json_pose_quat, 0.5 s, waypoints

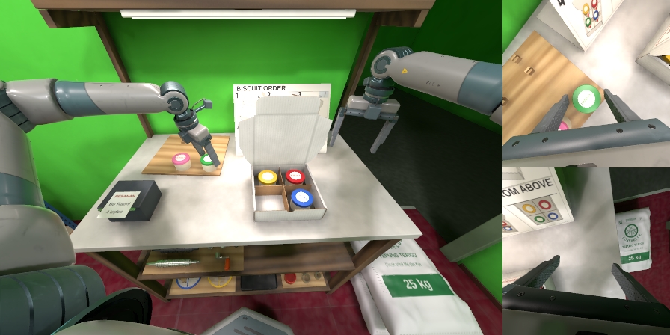R 737 -164 947, 0 0 -100, 0 -100 0, 128. L 583 352 879, 23 -11 -97, -42 -91 0, 86. Base. Camera 136 28 1295, 71 23 -66, 31 -95 0
{"right": {"position": [0.737, -0.164, 0.947], "rotation": [0.001, 1.000, -0.001, -0.001], "gripper": 0.128}, "left": {"position": [0.583, 0.352, 0.879], "rotation": [0.029, 0.968, -0.213, 0.128], "gripper": 0.086}, "base": [0.000, 0.000, 0.000]}

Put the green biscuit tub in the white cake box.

{"right": {"rotation": [0.000, 1.000, -0.001, 0.000]}, "left": {"position": [0.583, 0.351, 0.868], "rotation": [0.030, 0.968, -0.212, 0.128], "gripper": 0.080}}
